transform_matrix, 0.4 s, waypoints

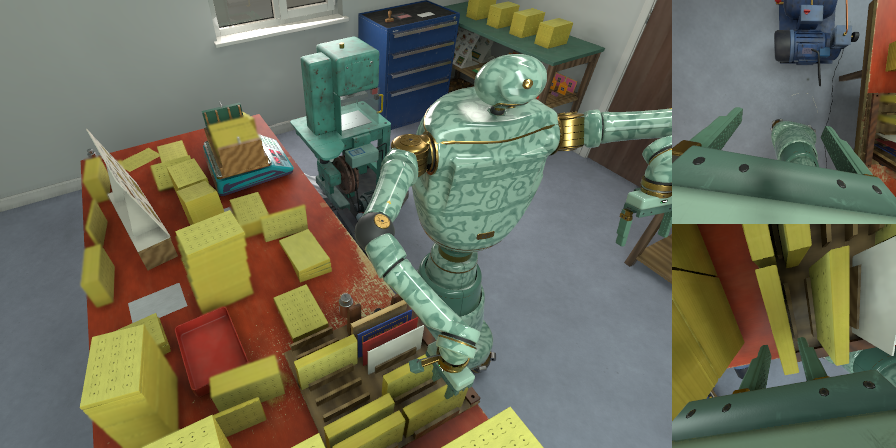R 559 -309 188, -1 -1 -100, -97 -25 1, 38. L 408 246 412, 24 0 -97, 1 -100 0, 110. Base. Camera 964 -617 1156, -72 12 -68, 21 98 -4
right matrix: 0.253 -0.967 -0.010 0.559 -0.967 -0.253 -0.011 -0.309 0.008 0.012 -1.000 0.188; gripper: 0.038
left matrix: 0.970 0.013 0.244 0.408 0.013 -1.000 0.002 0.246 0.244 0.002 -0.970 0.412; gripper: 0.110
base: 0.000 0.000 0.000

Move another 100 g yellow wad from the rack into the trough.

right matrix: 0.248 -0.969 0.003 0.561 -0.969 -0.248 -0.005 -0.308 0.006 -0.001 -1.000 0.127
left matrix: 0.970 0.013 0.244 0.407 0.013 -1.000 0.001 0.246 0.244 0.003 -0.970 0.412
